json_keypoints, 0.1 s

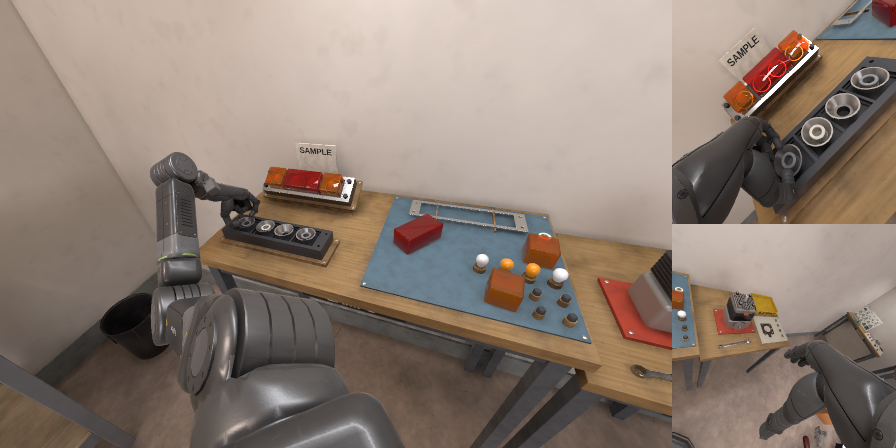R 431 -57 338, 0 0 -100, 100 0 0, 96, tips 15 -12 123, 21 106 124, 4 106 125, -13 107 122, -28 104 102. L 18 757 46, 5 -7 -100, -84 -54 0, 18, tips 17 -23 107, 17 -69 108, 6 -43 70, -10 -41 62, -22 -40 56. Base. Head 69 36. Camera 62 85 485, 25 76 -61, 93 -36 -7
{"right": {"points": [431.0, -56.9, 457.5, 372.9, -57.2, 337.6, 488.9, -57.4, 337.4], "thumb": [14.9, -12.0, 123.1], "index": [21.1, 105.6, 124.2], "middle": [4.0, 106.3, 125.3], "ring": [-12.5, 106.7, 121.6], "little": [-28.1, 104.3, 102.2]}, "left": {"points": [12.4, 764.7, 165.9, 1.9, 746.5, 46.2, 34.3, 767.1, 46.4], "thumb": [16.9, -23.0, 106.7], "index": [17.2, -69.4, 108.1], "middle": [6.4, -43.4, 70.4], "ring": [-10.2, -40.7, 62.3], "little": [-22.0, -39.6, 56.4]}, "base": [0.0, 0.0, 0.000], "head": [1.201, 0.621]}

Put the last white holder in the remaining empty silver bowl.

{"right": {"points": [430.9, -57.0, 457.6, 372.8, -57.3, 337.6, 488.8, -57.4, 337.5]}, "left": {"points": [12.0, 764.4, 167.6, 2.1, 746.5, 47.9, 33.5, 766.5, 48.1], "thumb": [16.6, -23.6, 107.0], "index": [17.2, -69.3, 108.1], "middle": [6.4, -43.4, 73.6], "ring": [-10.2, -40.6, 64.8], "little": [-21.2, -39.5, 58.9]}}
